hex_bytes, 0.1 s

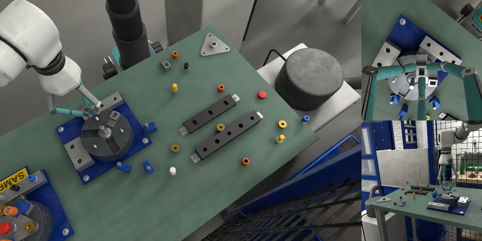R -255 617 307, 0 100 1, 79 0 62, 20, tips 0 -17 199, 15 9 199, -13 8 198. Base. Camera 742, -1 91 41, 100 1 0

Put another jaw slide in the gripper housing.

6E68407CB80B7E6960F7E800800800800800800800800800800800800
